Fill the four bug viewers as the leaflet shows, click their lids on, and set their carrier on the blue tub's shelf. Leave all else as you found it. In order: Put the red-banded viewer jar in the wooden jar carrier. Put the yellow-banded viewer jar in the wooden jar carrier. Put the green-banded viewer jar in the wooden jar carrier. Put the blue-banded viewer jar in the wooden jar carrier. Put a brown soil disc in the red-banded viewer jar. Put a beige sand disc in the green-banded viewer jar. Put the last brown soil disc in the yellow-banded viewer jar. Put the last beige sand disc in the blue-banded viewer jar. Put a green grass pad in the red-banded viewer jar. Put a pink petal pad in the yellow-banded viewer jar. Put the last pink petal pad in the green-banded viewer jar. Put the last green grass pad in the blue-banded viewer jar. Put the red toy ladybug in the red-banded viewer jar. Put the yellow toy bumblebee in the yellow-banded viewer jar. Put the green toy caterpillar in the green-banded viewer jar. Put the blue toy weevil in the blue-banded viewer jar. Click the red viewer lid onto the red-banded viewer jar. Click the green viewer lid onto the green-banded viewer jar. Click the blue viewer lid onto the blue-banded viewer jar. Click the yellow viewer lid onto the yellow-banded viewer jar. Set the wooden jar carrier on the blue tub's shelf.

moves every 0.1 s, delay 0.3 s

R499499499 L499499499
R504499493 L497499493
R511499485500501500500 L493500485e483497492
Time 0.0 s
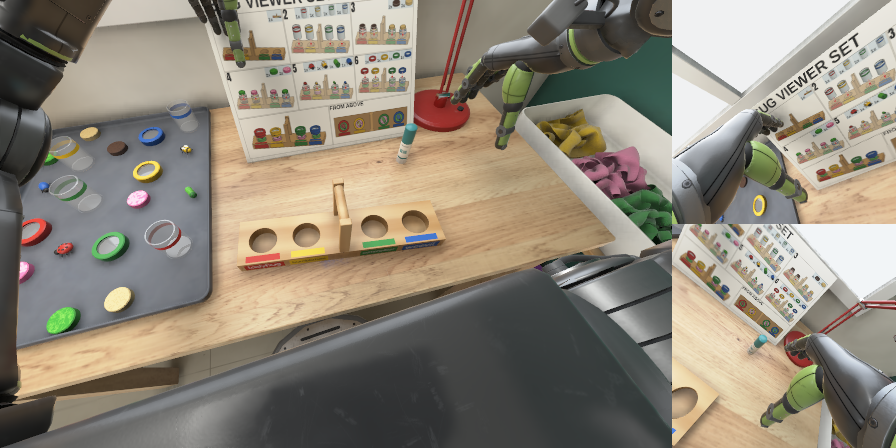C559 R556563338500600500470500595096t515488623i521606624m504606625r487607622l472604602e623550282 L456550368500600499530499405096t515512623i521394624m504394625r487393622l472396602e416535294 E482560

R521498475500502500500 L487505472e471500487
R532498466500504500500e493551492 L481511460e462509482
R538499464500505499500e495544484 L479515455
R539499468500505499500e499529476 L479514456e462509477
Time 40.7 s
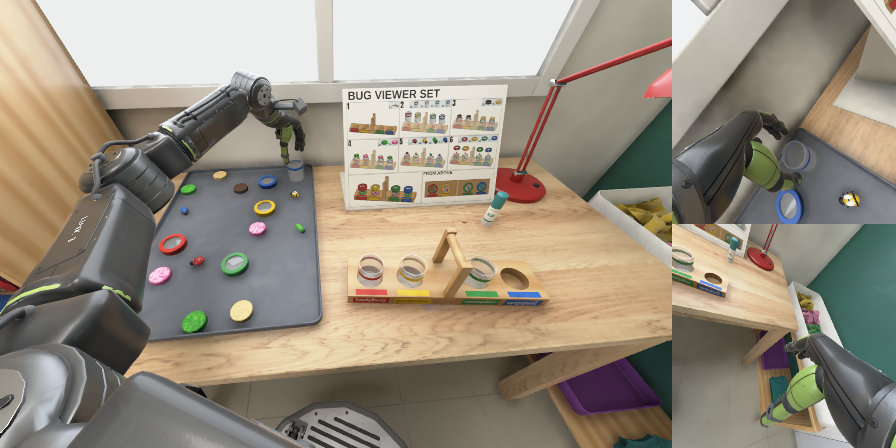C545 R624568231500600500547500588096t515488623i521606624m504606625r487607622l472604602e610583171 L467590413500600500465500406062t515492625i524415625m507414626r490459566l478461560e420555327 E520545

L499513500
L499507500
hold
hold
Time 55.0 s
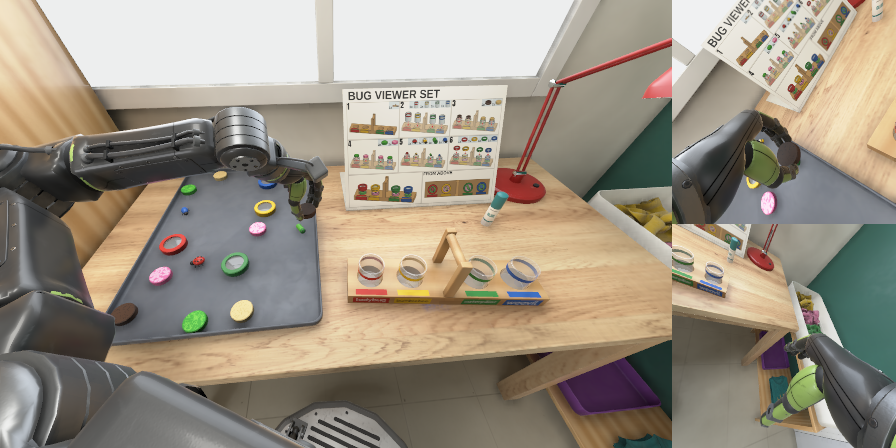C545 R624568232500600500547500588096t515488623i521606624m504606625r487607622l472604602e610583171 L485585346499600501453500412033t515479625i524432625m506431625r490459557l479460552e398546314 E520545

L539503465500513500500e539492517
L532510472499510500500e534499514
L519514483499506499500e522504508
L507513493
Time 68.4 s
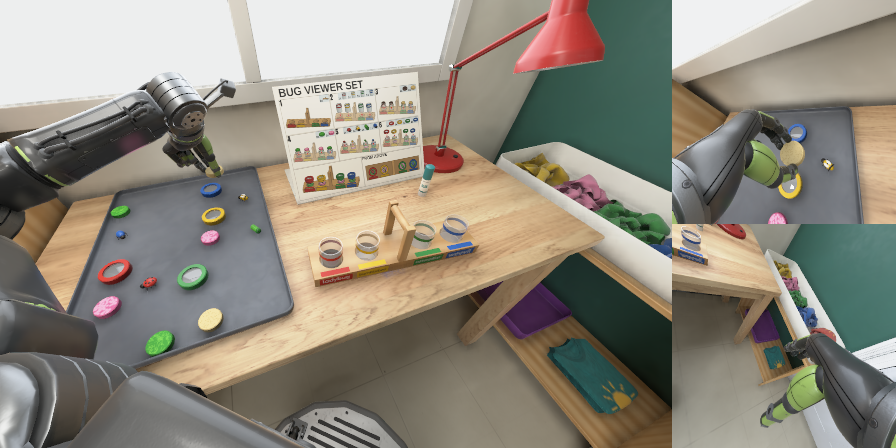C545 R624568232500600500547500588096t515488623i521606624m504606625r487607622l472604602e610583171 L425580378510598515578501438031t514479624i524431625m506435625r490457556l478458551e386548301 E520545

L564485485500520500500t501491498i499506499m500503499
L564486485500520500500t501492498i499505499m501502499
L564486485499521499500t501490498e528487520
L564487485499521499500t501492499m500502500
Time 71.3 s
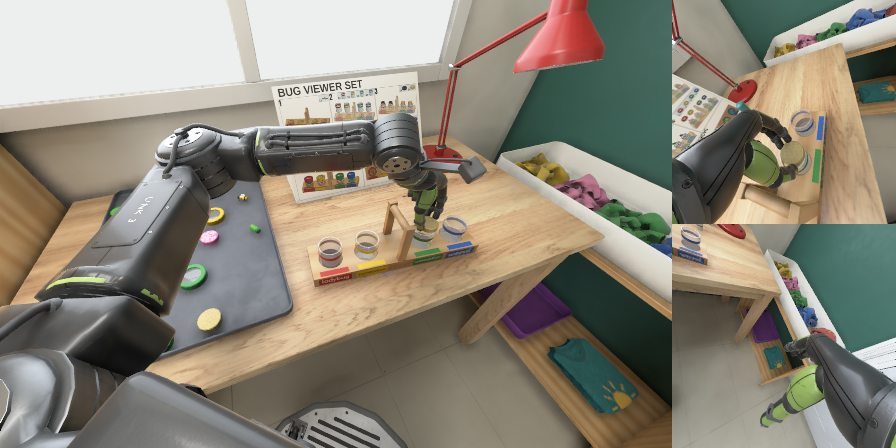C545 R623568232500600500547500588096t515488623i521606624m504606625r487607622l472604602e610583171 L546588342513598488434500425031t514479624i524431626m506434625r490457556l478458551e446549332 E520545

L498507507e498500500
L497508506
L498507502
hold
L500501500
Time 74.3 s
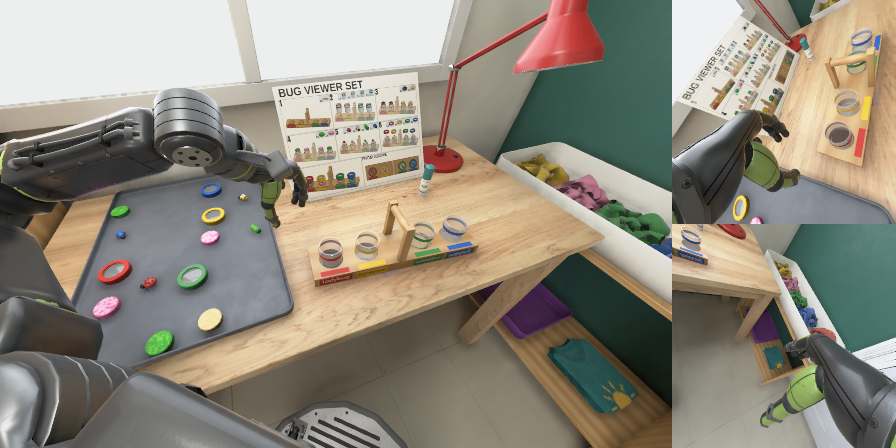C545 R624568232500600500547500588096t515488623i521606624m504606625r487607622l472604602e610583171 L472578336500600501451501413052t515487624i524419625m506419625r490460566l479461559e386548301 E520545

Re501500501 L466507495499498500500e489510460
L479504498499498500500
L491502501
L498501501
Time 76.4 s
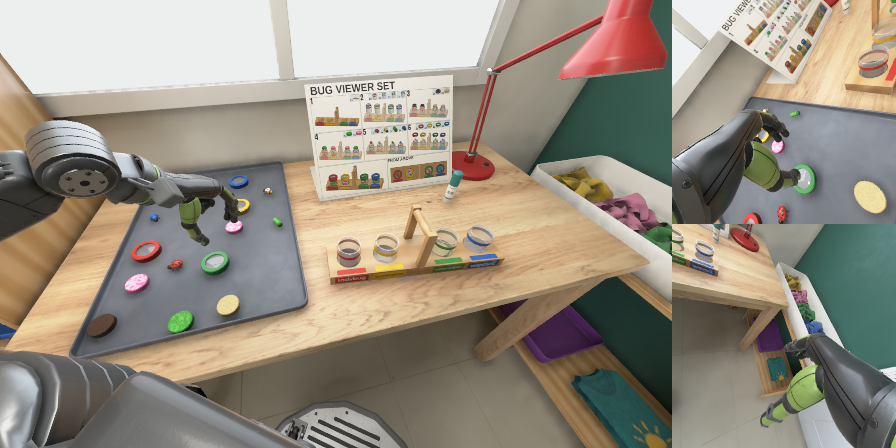C545 R624567232500600500547500588096t515488623i521606624m504606625r487607622l472604602e613583174 L442584332500600500458500409052t515487624i524419625m506420625r490460566l479461559e371554264 E520545

B501494534
B500497517
hold
hold
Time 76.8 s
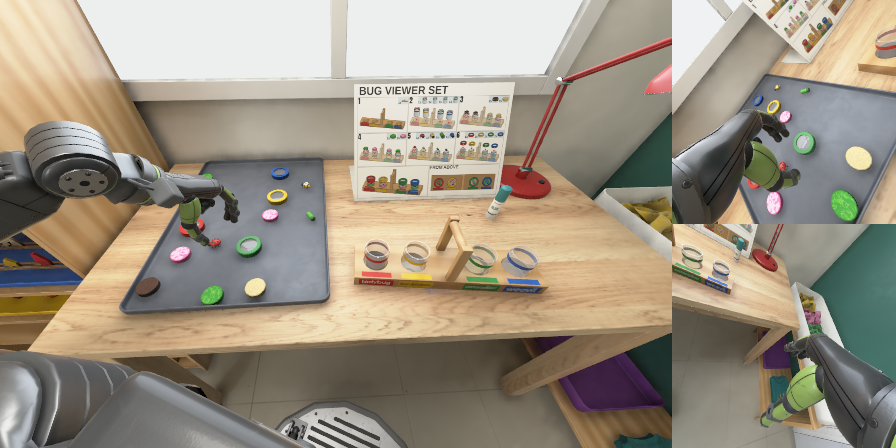C545 R624568232500600500547500588096t515488623i521606624m504606625r487607622l472604602e610583172 L442584332500600500458500409052t515487624i524419625m506420625r490460566l479461559e371554267 E520545

hold
hold
hold
L492502499500498500500
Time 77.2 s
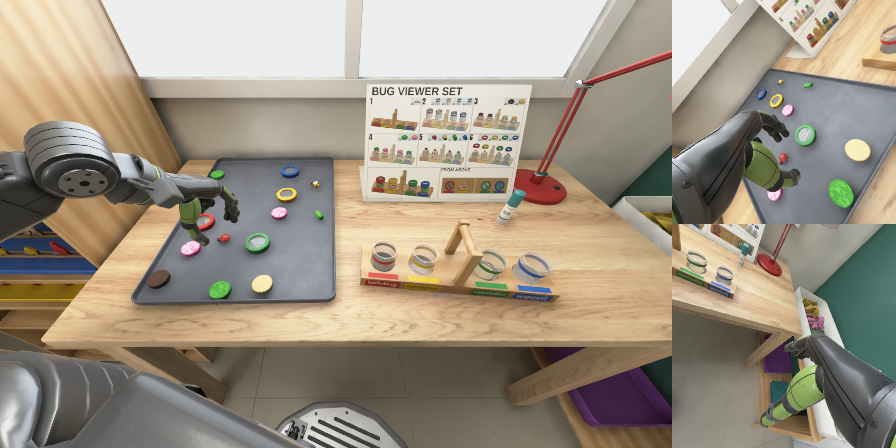C545 R624568232500600500547500588096t515488623i521606624m504606625r487607622l472604602e611583172 L442584331500600500458500409052t515487624i524419625m506419625r490460566l479461559e371554267 E520545

L481506497500496500500
L468512494500493500500
L459517491500490500500
L453521487500487501500e502509445
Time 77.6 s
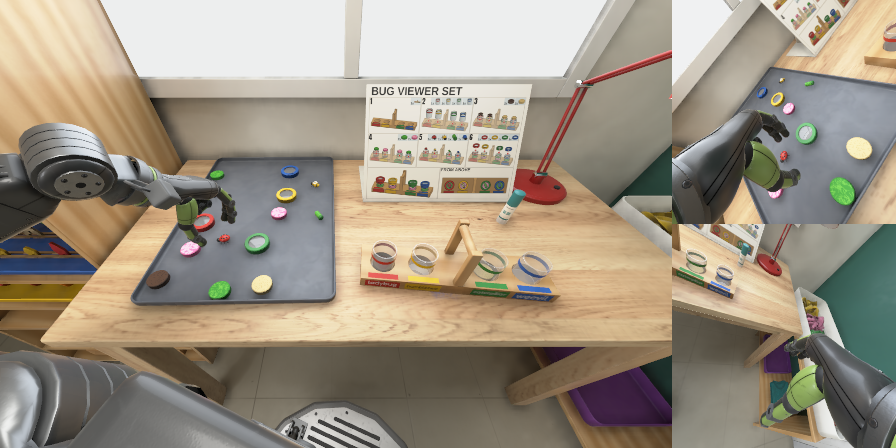C545 R624568232500600500547500588096t515488623i521606624m504606625r487607622l472604602e610583172 L439584331500600500460500409052t515487624i524419625m506419625r490460566l479461559e370555266 E520545

L451523484500486501500e507509444
L455522484500487500500e510509448
L464519485500489500500
L475513489500492501500
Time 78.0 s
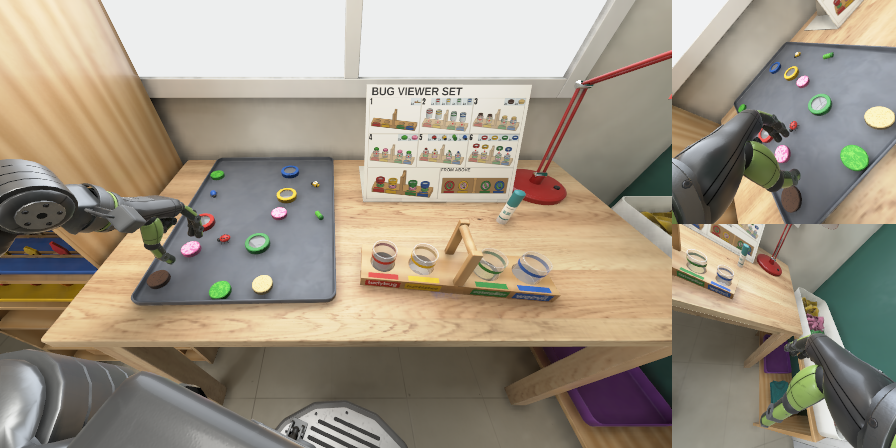C545 R624568232500600500547500588096t515488623i521606624m504606625r487607622l472604602e611583172 L421592326500600500475500403052t515487624i524419625m506419625r490460566l479461559e370557246 E520545

L485508494500495501500
L493504498
hold
hold
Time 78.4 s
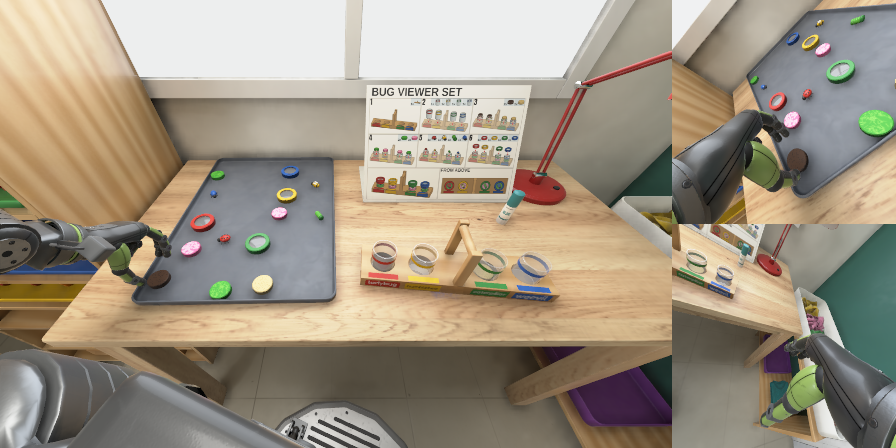C545 R624568232500600500547500588096t515488623i521606624m504606625r487607622l472604602e611583172 L407600320500600500489500401052t515487624i524419625m506420625r490460566l479461559e374560228 E520545

hold
L502507500
L503515499
L502518500
L501516500
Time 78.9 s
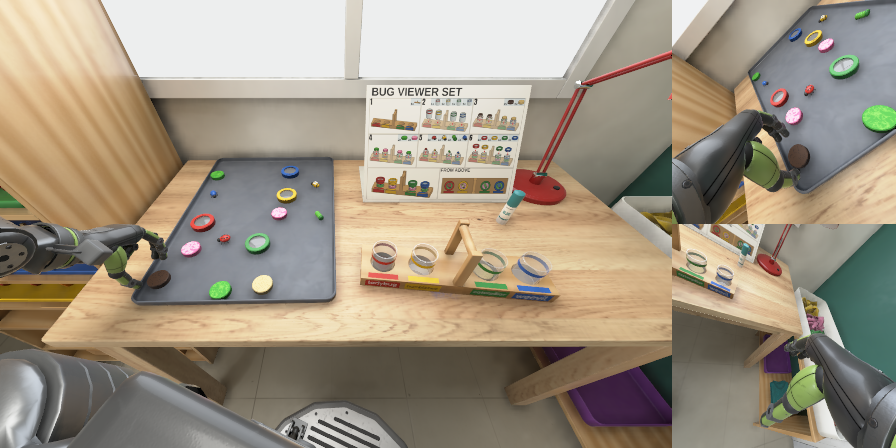C545 R624568232500600500547500588096t515488623i521606624m504606625r487607622l472604602e611583172 L406600320500600500491500400052t515487624i524419625m506420625r490460566l479461559e375560226 E520545

L501509500
hold
hold
hold
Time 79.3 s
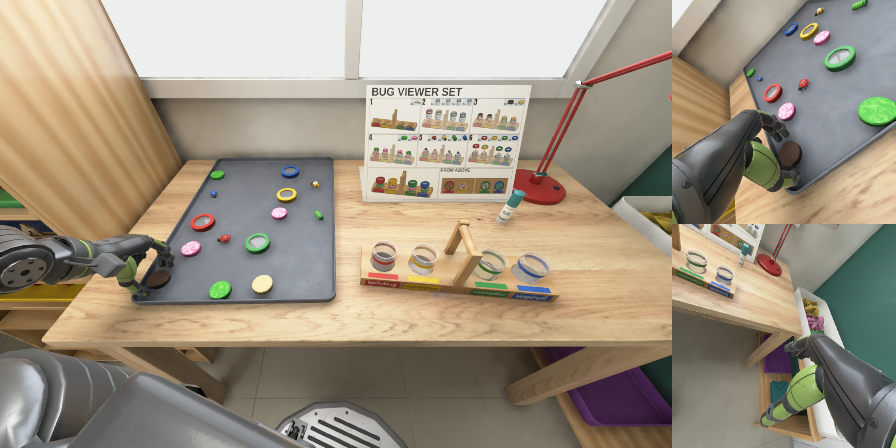C545 R624568232500600500547500588096t515488623i521606624m504606625r487607622l472604602e611583172 L407607319500600500490500400052t515487624i524419625m506420625r490460566l479461559e375561225 E520545

Lt500495500i500505500m500505500
hold
Lt500495500i500505500m500505500
L500500501t500496500i500505500m500504500
Lt500496500i500505500m500504500
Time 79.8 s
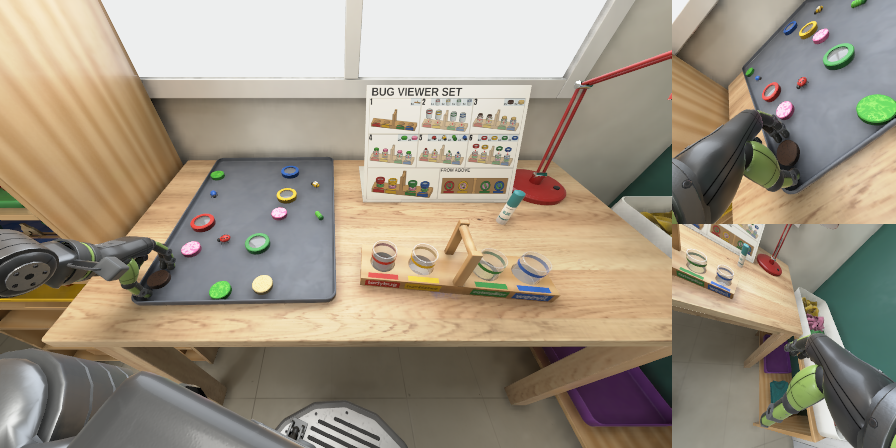C545 R624568232500600500547500588096t515488623i521606624m504606625r487607622l472604602e611583172 L407608319500600500491500400047t515485624i524422625m506422625r490460566l479461559e375561225 E520545

Lt500496500i500505500m500504500
Lt500496500i500505500m500504500
L500498501t500501500i500505500m500504500e501502500
L501489502t500497500i499501500m500501500e500502501
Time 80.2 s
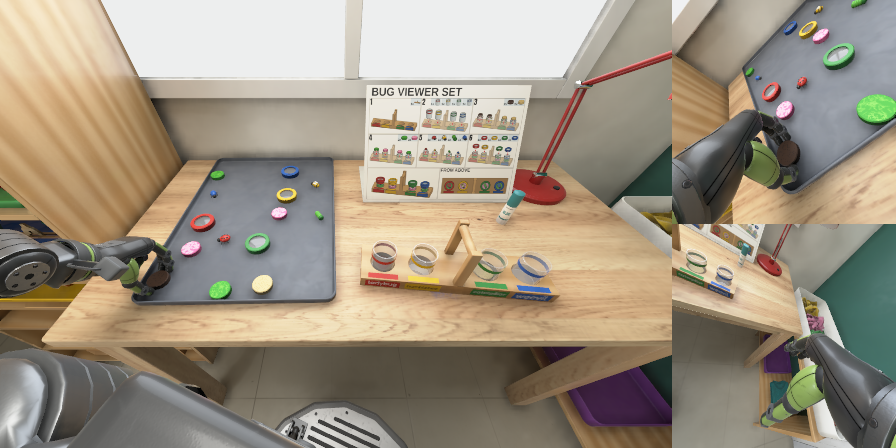C545 R624568232500600500547500588096t515488623i521606624m504606625r487607622l472604602e611583172 L407608319500600500491500400039t515481624i524428625m506427625r490460566l479461559e375561225 E520545

L504478503t501492498i499501499m500501499r500500498l500499499e498498503
L515469510500504500500t501486498i499503499m500502499r500500497l501500497e493496518
L530466518499508500500i500505499m500504499l501499497e488495539
L545471526499512500500i499507499m500506498r500500497
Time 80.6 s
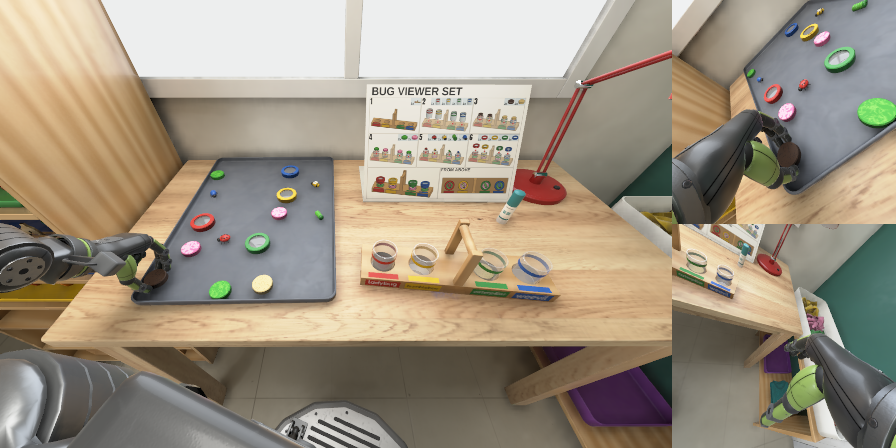C545 R624568232500600500547500588096t515488623i521606624m504606625r487607622l472604602e611583172 L407606319500600500491500400035t515481625i524431626m506430625r490460566l479461559e375561225 E520545

L555478528500513500500r500500497l501500498
L562483525500513499500r500500497l500500498
L565486519500512499500r500500497l500500498
L567489513500510500500
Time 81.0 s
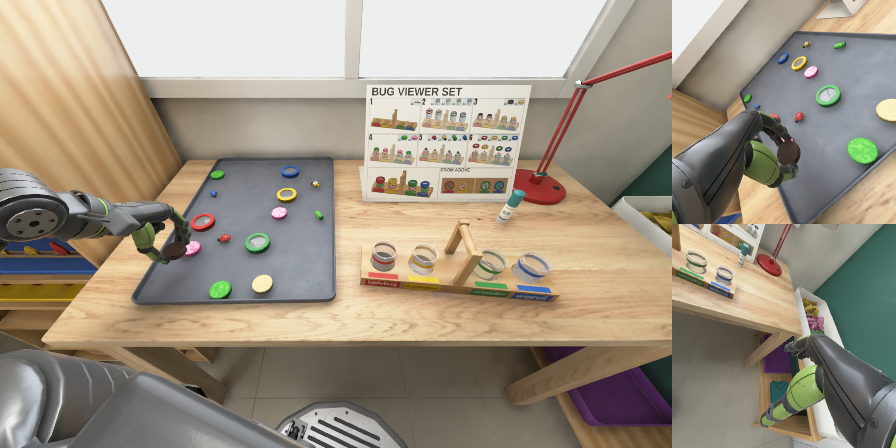C545 R624568232500600500547500588096t515488623i521606624m504606625r487607622l472604602e611583172 L422592328500600500477500403033t515478624i524430625m506429625r490460562l479460556e371558242 E520545

L568490508500509500500m500505499r500499497l500499498
L568491504500508499500
L568493500500507499500e539488568
L568494497500506500500r499499498l500499498e545484564
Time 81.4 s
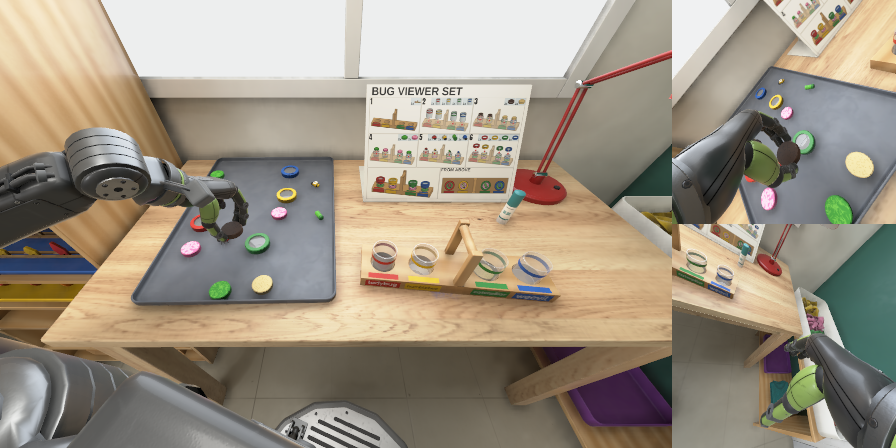C545 R624568232500600500547500588096t515488623i521606624m504606625r487607622l472604602e611583172 L450586335500600500461500408033t515478625i523430626m506430625r490460559l479460554e372553274 E520545

L569494495500506500500
L568495494500506500500
L567495493500505499500
L567496491500505499500
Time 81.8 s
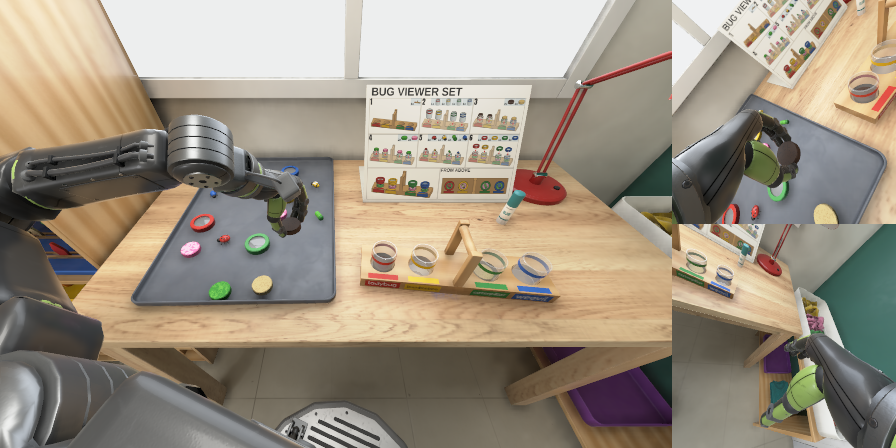C545 R624568232500600500547500588096t515488623i521606624m504606625r487607622l472604602e610583171 L480583334500600499452499412033t515478625i523430626m506430625r490458557l478459551e389548305 E520545

L567497491500505500500e568489528
L568498491500505500500e569489520
L566500491501505499500e567493512
L559506491501504499500e560498506
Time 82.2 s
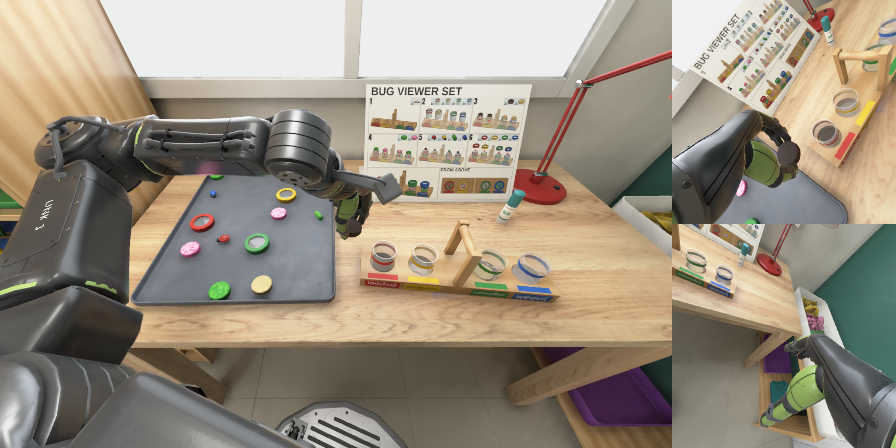C545 R624568232500600500547500588096t515488623i521606624m504606625r487607622l472604602e610583171 L509581331500600499445499416033t515478625i523430626m506430625r490458556l478458551e417543325 E520545

L548511493500504499500t499489498i500506499r500499500
L529515496
L512515499
L502509501
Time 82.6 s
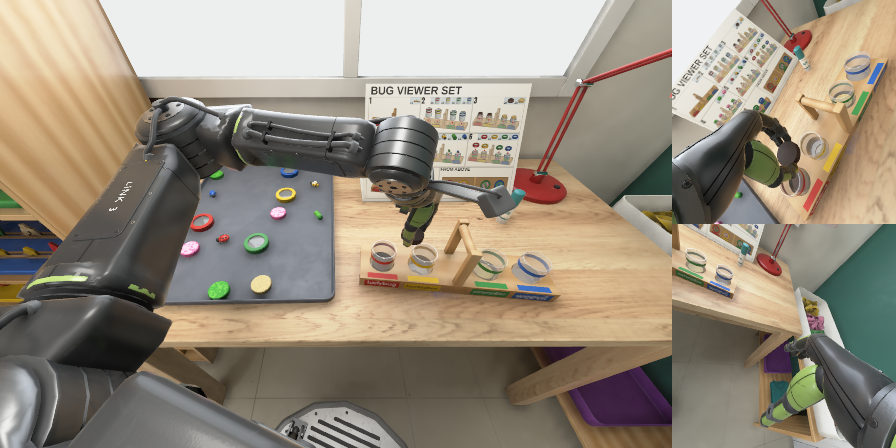C545 R623568232500600500547500588096t515488623i521606624m504606625r487607622l472604602e610583172 L537583327499600499440499420033t515478625i523430626m506430625r490458556l478458551e446539331 E520545

hold
L499500500
Lt502489498
hold
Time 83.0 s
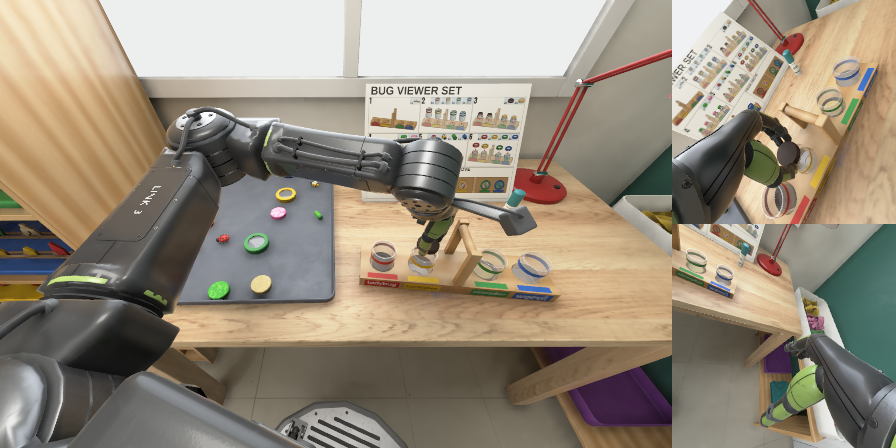C545 R623567232500600500547500588096t515488623i521606624m504606625r487607622l472604602e610583172 L542588326500600499439499421033t514478624i524431626m506429625r490457556l478458551e454542332 E520545

hold
hold
hold
L498499501
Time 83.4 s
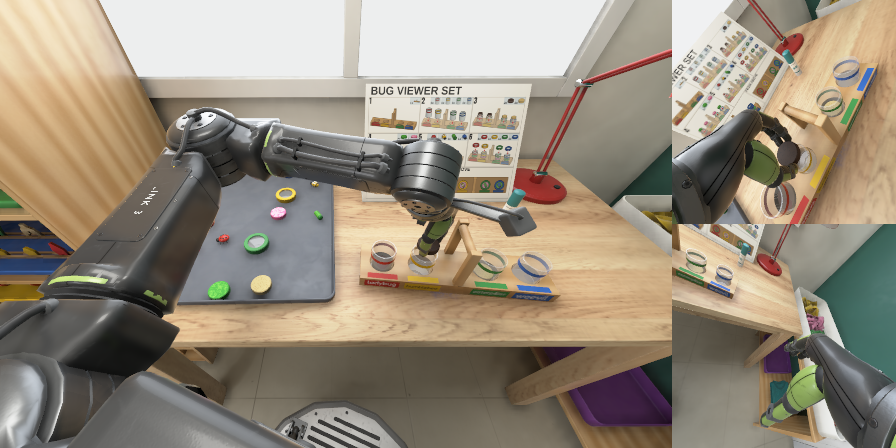C545 R623568232500600500547500588096t515488623i521606624m504606625r487607622l472604602e610583172 L542588326500600499439500421033t515478625i524431626m506430625r490457556l478458551e454542332 E520545

hold
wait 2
L499503498
L499507497
L499509498
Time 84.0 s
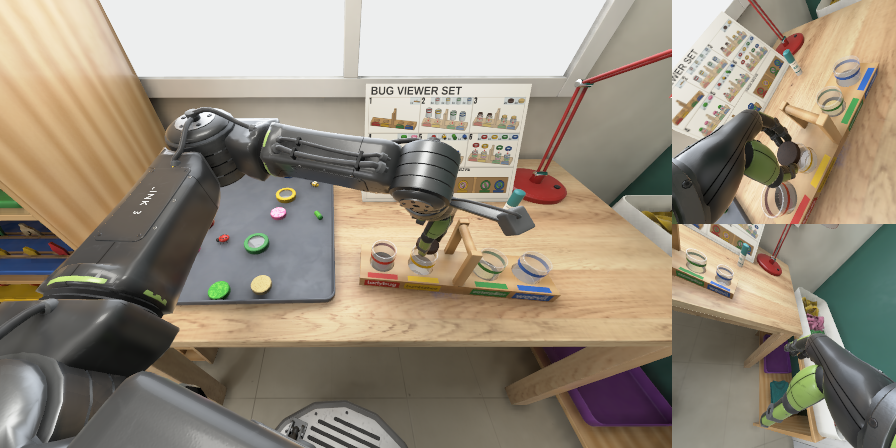C545 R623567232500600500547500588096t515488623i521606624m504606625r487607622l472604602e610583172 L542588326500600499439500421033t515478625i524431626m506430625r490457556l478458551e453542332 E520545

L500507500
hold
hold
hold
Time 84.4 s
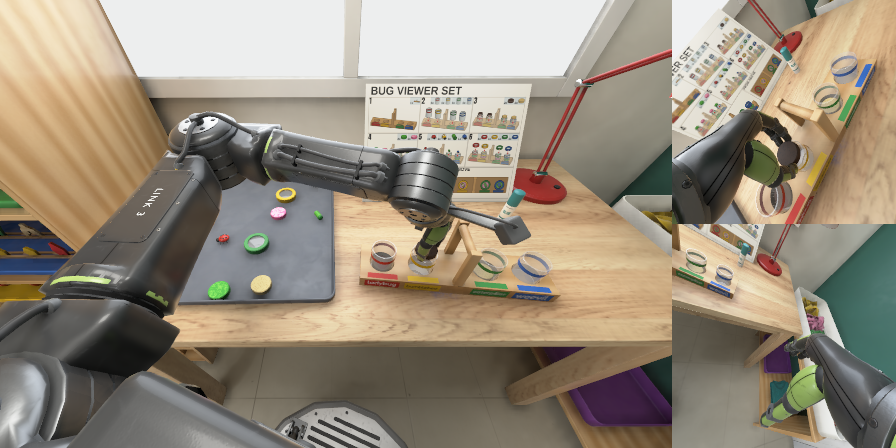C545 R623568232500600500547500588096t515488623i521606624m504606625r487607622l472604602e610583172 L542590325500600499439500421033t515478625i524431626m506430625r490457556l478458551e453544332 E520545

Lt501494499i499503499m500503499
L499500501500501500500t500499500i500501500m500501500
Lt500502500i500498500m500498500
L499498500500500500500t500504500i500496500m500495500
L497489500t500509500i500488500m500490500r500501502l500501501
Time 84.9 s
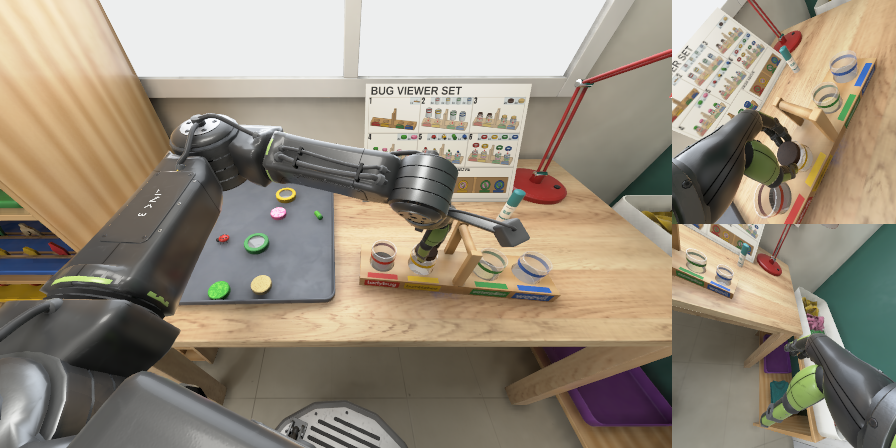C545 R623568232500600500547500588096t515488623i521606624m504606625r487607622l472604602e610583172 L542591325500600499439500421033t515478625i524430626m506430625r490457556l478458551e454544332 E520545

L492481500500501500500t500507500i500491500m500492500r500503503l501503503
L477480499500506500500r500502506l501502505
L461485498500511500500t500501500m500499500r500501504e456494498
L446492498500515500500r500500503l500500502e436501494
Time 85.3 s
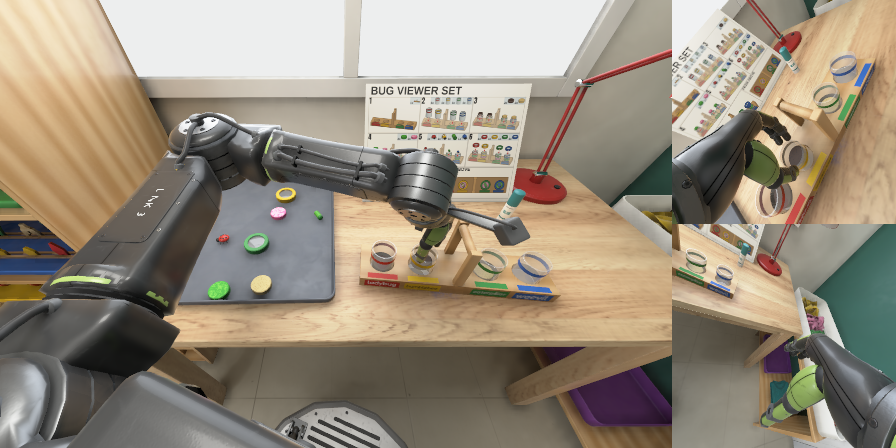C545 R623568232500600500547500588096t515488623i521606624m504606625r487607622l472604602e610583172 L542590325500600499438499421044t515483625i524425626m506424625r490458557l478459551e453544332 E520545

L437500497500517500500r500500502l500500502e426508486
L433506496500518500500t500499500r500500502
L434508495500519500500r500500502l500500502
L435512493500519500500r500500502
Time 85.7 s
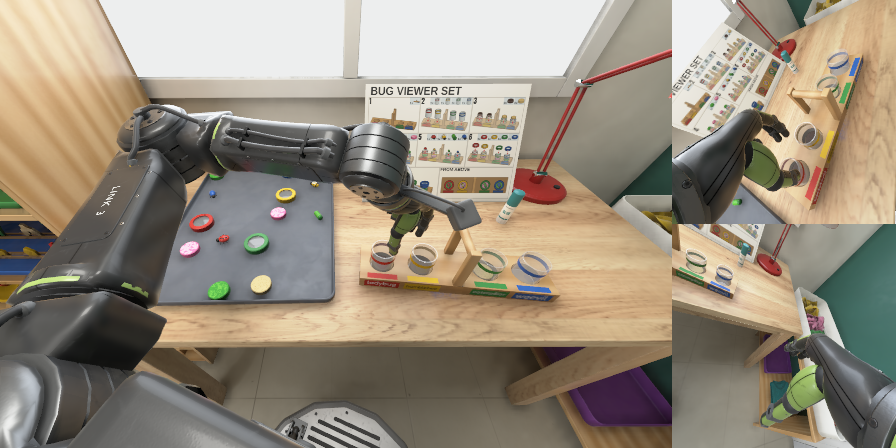C545 R623568232500600500547500588096t515488623i521606624m504606625r487607622l472604602e610583172 L526583324500600500427500431053t515487625i524419626m506419625r490460562l479461556e434542331 E520545

L435515492500519501500r500500502l500500502
L435518492500519501500
L438520492499519500500
L444520492499517500500
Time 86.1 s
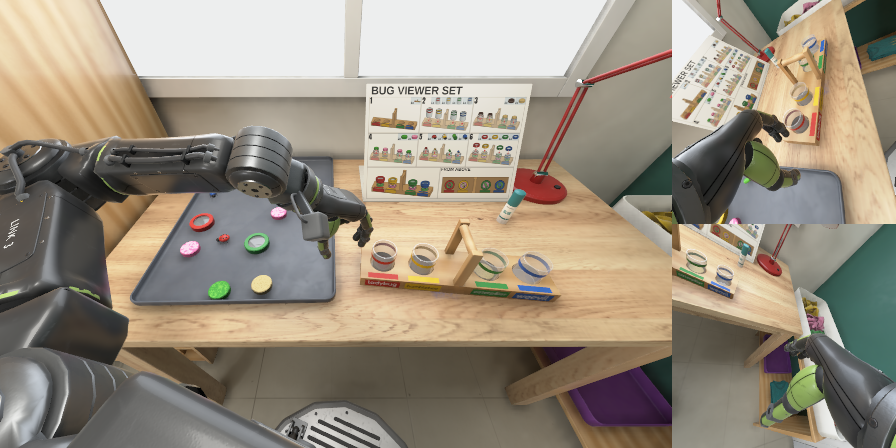C545 R624567232500600500547500588096t515488623i521606624m504606625r487607622l472604602e610583172 L498587322501600501411501454052t515487625i524419626m506419625r490460564l478461558e400549316 E520545

L452518493500515501500l501500500
L466514495500511501500
L479509497499507501500
L490505499
